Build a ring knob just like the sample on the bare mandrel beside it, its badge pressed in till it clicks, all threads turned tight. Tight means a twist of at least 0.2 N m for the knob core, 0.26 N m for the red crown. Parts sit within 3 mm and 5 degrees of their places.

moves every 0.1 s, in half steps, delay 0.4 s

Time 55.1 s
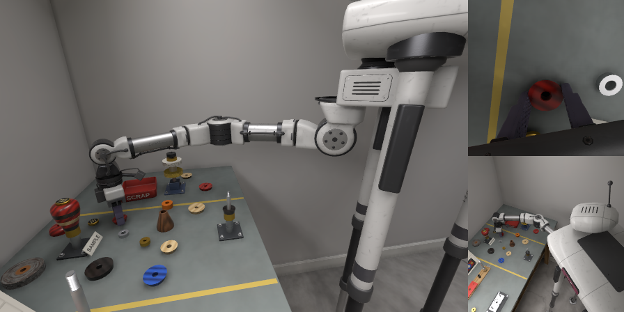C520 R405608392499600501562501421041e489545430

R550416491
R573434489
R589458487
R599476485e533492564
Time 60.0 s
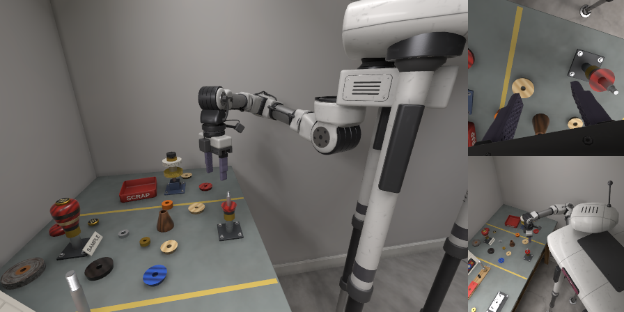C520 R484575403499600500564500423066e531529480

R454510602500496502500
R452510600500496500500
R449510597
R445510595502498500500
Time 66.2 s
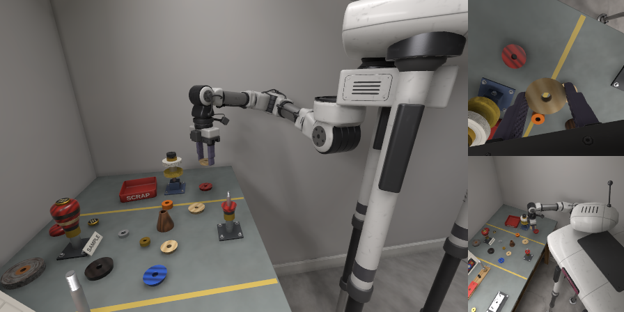C520 R475574425499600501573502431049e543527484

R546492400500496500500
R543492405498496500500
R538496413
R526504437498498498500
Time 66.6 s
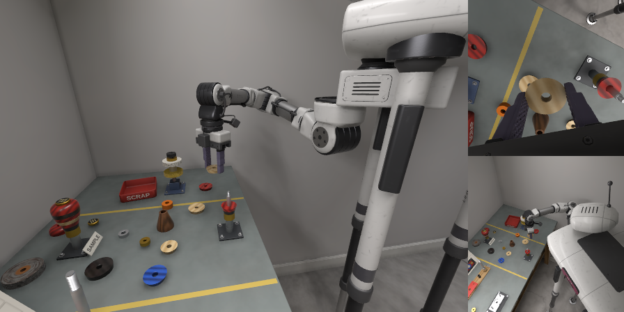C520 R484572403499600501574501433049e533524479

R516512464500498500500
R506510485
hold
hold
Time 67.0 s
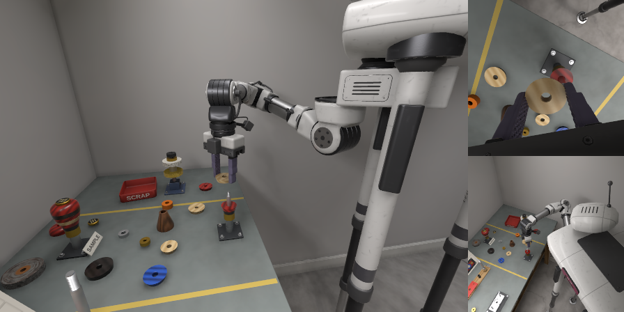C520 R493571382499600500576501435049e520518469

hold
R500514502
R497528504498500498500
R498534502
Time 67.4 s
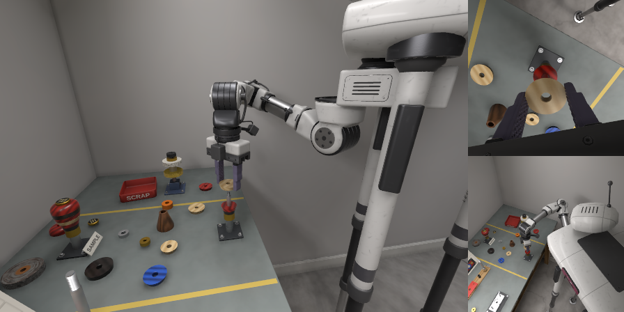C520 R496572377499600500577501436049e517517466

R498534502500500500500
R500540500
R500544500
R500540500
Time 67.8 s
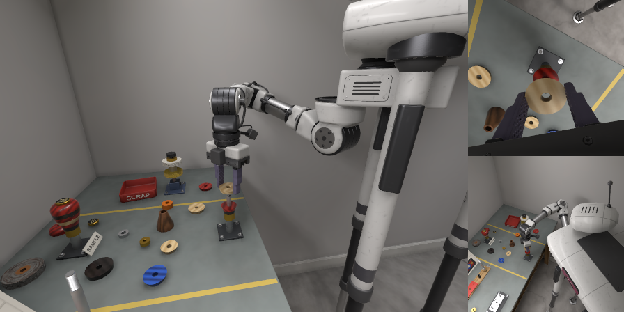C520 R495576378500600499577500436049e517518466

R500526500500500500513
R500512500
hold
hold
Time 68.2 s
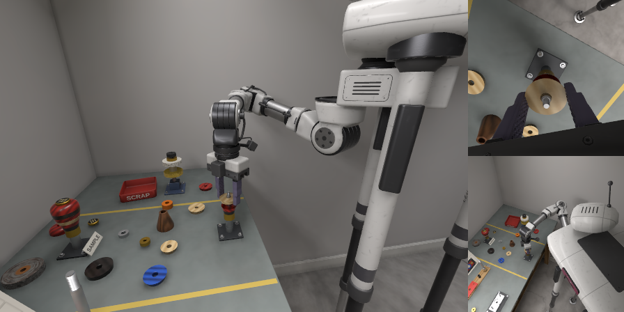C520 R495585378500600500577500436049e516522467

hold
hold
hold
hold
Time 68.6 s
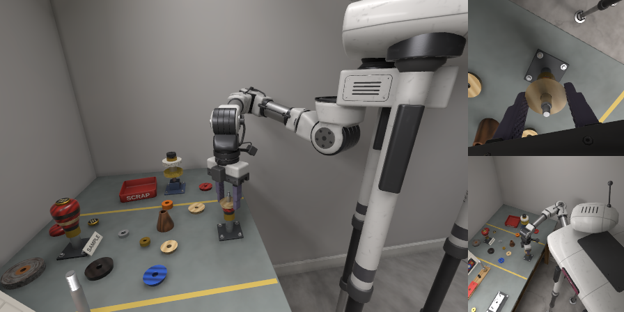C520 R495587378500600500577500436056e515523467

R500480500
R500458502500498500509e506488501
R496438512500492500500e515484508
R490434525500484500500e522488515
R477458555500464500500e537510534
R467486584500446500500
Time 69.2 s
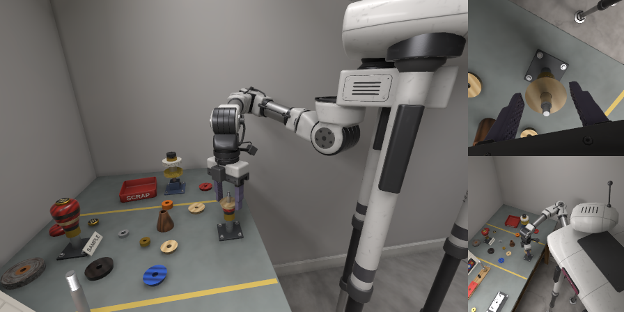C520 R495586378500600500577500436062e515523467

R463504599500436500500
R460508603500432500500
R460510601502432500500e565514540
R460510603502432500500e562502532
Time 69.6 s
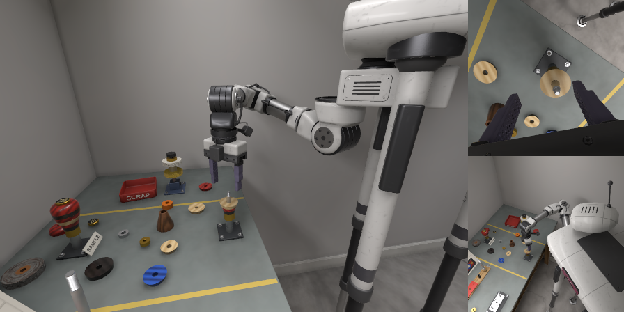C520 R493574384499600500585501447071e521521471

R460508603502432500500e556510529
R460508601500432500500e551500522
R458508601502430500500e546498519
R458512601502432502500e530514513
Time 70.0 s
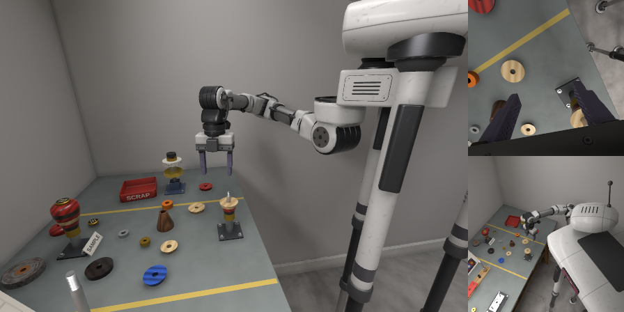C520 R484575405500600500600500493071e534530481

R463528596500436500500
R467546586502442500500
R475568559502460500500
R485580532502478500500
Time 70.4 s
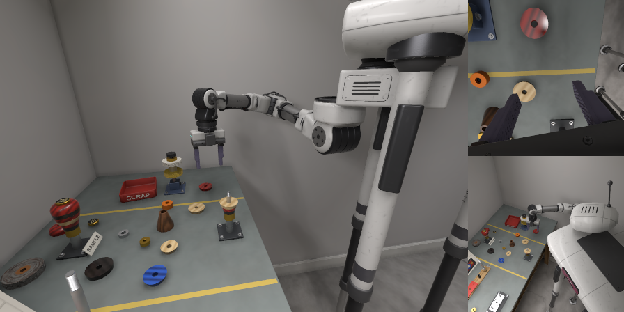C520 R476577427500600500591500542071e545530486

R494566511
R498544502500496502500
R500520500
R500506498
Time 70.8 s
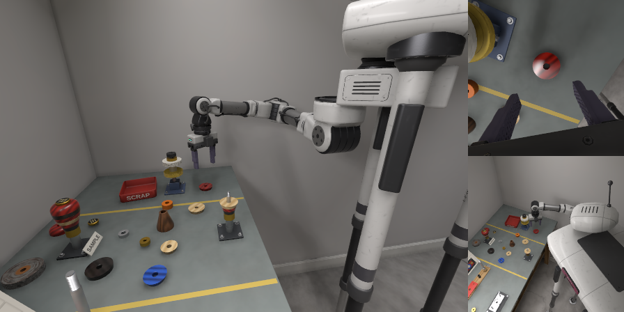C520 R469586445500600501567500574071e549538488

hold
R500500500
R500502500
R500518500
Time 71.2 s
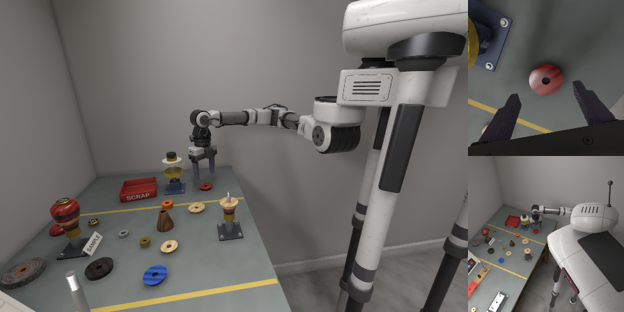C520 R468596447499600501564500577071e549543488

R500534500
R500548500
R500554500
R500546500
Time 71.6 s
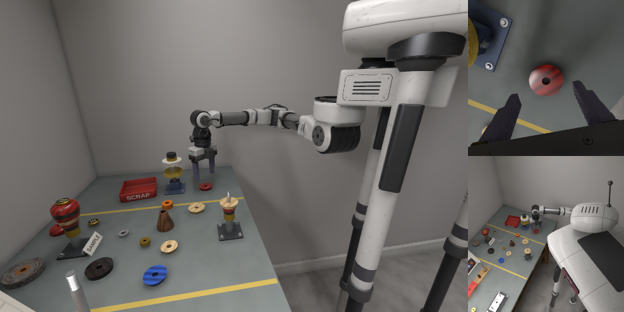C520 R468597447499600501564500577071e549543488

R500530500
R500514500
hold
hold
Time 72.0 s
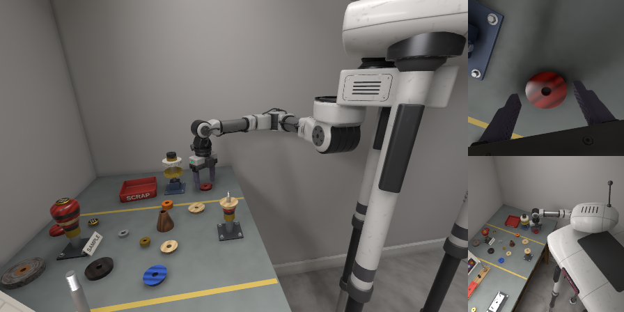C520 R468607447499600501564500577071e550548488

R500500500500502500477
hold
hold
hold
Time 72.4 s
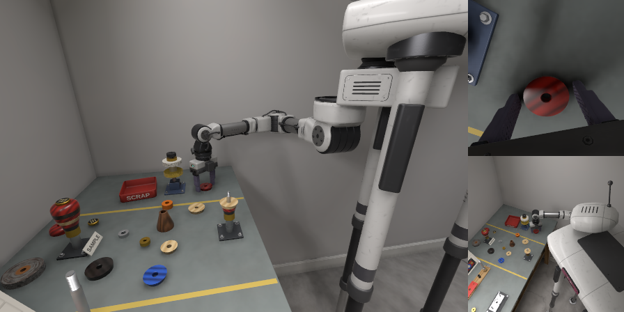C520 R468610447499600501564500577071e550550488

hold
hold
hold
R500500500500500500490
